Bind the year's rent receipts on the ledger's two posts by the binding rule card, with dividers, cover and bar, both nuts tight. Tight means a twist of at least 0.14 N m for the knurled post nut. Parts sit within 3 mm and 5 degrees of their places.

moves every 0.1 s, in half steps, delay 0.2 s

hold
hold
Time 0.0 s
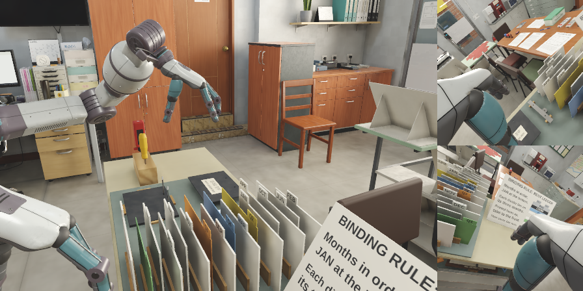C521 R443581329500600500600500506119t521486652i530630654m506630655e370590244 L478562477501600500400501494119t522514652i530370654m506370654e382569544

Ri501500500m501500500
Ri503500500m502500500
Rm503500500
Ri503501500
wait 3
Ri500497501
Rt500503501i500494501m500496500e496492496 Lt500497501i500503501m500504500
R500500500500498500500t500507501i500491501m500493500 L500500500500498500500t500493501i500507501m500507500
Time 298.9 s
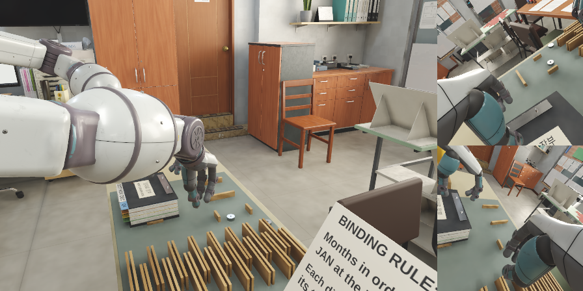C521 R485605433496600507546496589014t521541653i533575654m509575654e428519309 L452613493499600500406499465061t521488655i528394656m506420646e342525556

Li497491497m500506476
Lm501502492
Lm501500496
Lm501500497
hold
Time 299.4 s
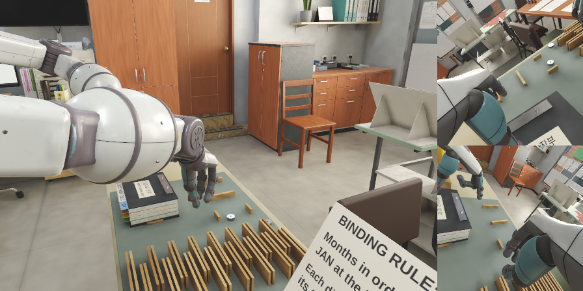C521 R485605433496600507546496589014t521541653i533575654m509575654e428519309 L452613493499600500406499465085t521514652i522371653m508446596e342525556

L507500498500504500500t501497501i500510502
L518498492500508500500t501494501i500514502
L532496486501512499500t500491501i500516502
L545498481500514497500t500490500i500512500
L550500478500518497500t500490500i500511500
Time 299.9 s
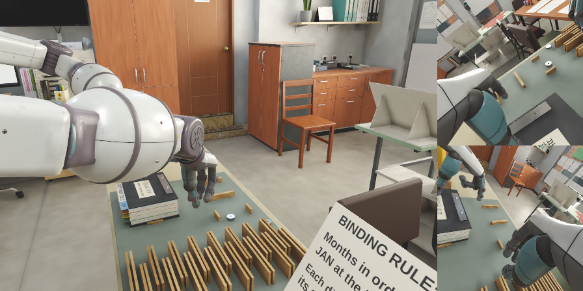C521 R485605433496600507546496589014t521541653i533575654m509575654e428519309 L454612492499600500405499468075t522509653i522382654m508445593e343525555

L556502475499520499500t500489500i500511496
L558502475500522497500t500489500i501511490
L563502471500522497500t500490499i502510485e544510479
L565502471500524497500t500490494i502509484e547508478
L570502469500524497500t501489486i502509490e550510475
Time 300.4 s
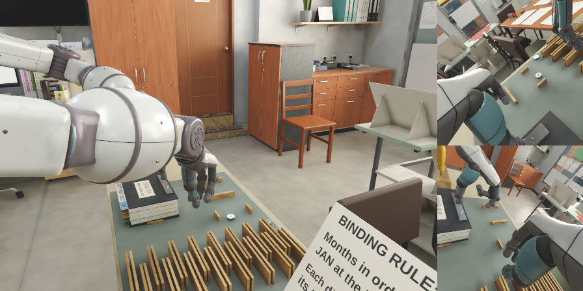C521 R485605433496600507546496589014t521541653i533575654m509575654e428519309 L468613486500600500401500485049t522493653i522401648m508446593e352529552

L570508469499526499500t502488482i501504496
L574502467498526496500t502491485i501503499
L575500469498526496500i500502500
L574504467498526496500t500497498
L574504467498528496500t500498500
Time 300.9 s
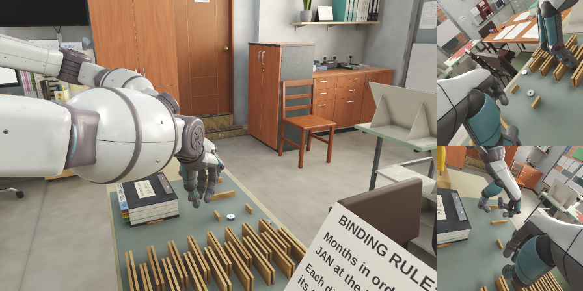C521 R485605433496600507546496589014t521541653i533575654m509575654e428519309 L487613478502600500400502508027t524476634i525411635m508446593e365532545

L574504467498528496500t500497500e559500460
L574504467500526497500
L575504469500526497500t500498500
L574508467498526496500
L574508467498526496500
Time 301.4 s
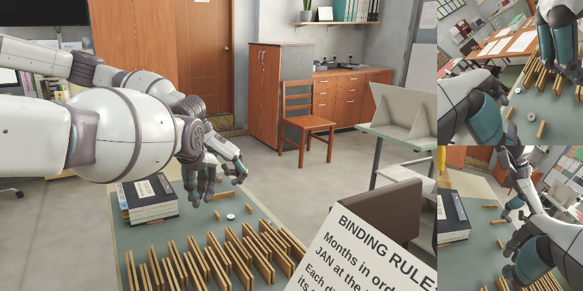C521 R485605433496600507546496589014t521541653i533575654m509575654e428519309 L506614469503600499405503532023t524472633i525412635m508446593e380533534

L572512469500524497500
L574514470500524497500
L568524471500522497500
L564538472501518496500
L554550477503514497500
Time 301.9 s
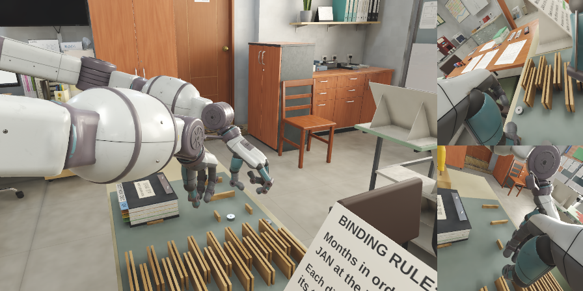C521 R485605433496600507546496589014t521541653i533575654m509575654e428519309 L525617461504600496415505552023t524472633i525412635m508446593e396538517

L542554481501510499500
L532552486501506499500
L522550491501504499500
L514546494
L506544500
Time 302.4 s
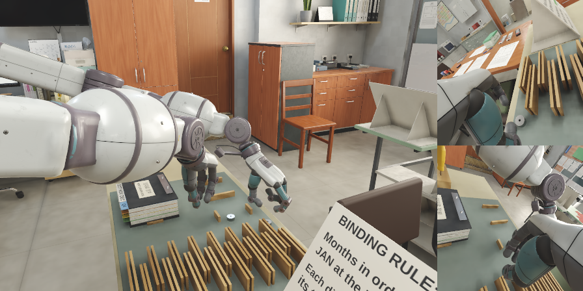C521 R485605433496600507546496589014t521541653i533575654m509575654e428519309 L536630456504600496421506561023t524472633i525412635m508446593e408546495

L501536501
hold
L500504500
Le502492504
hold
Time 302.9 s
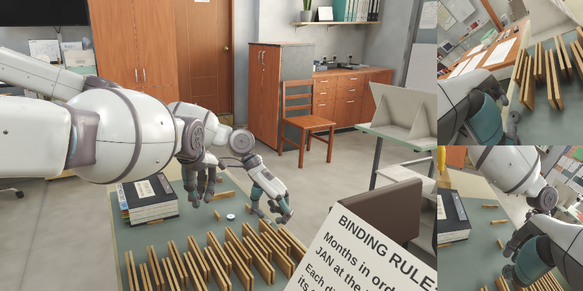C521 R485605433496600507546496589014t521541653i533575654m509575654e428519309 L538638456505600496421506561023t524472633i525412635m508446593e410550485

hold
hold
L500504500
L499506499
L494508497
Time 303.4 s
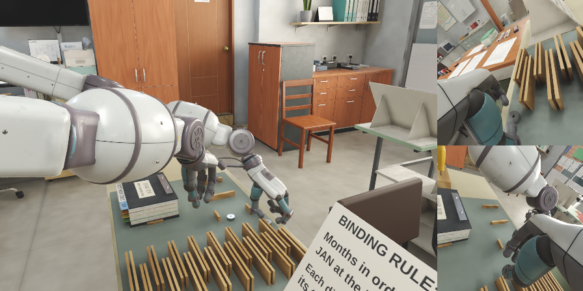C521 R485605433496600507546496589014t521541653i533575654m509575654e428519309 L537638455505600497421506561023t524472633i525412635m508446593e410549485

L494510497
L500510500
L501512501
L501512499
L499514499
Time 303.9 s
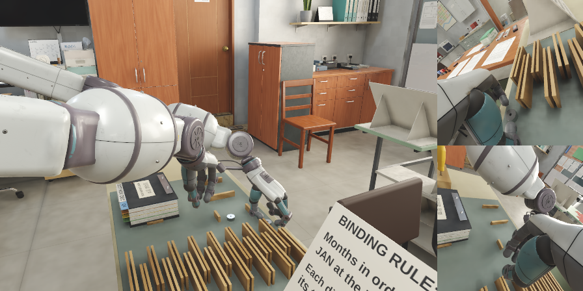C521 R485605433496600507546496589014t521541653i533575654m509575654e428519309 L537640455505600496421506561023t524472633i525412635m508446593e410550484

L500500500
hold
hold
hold
hold
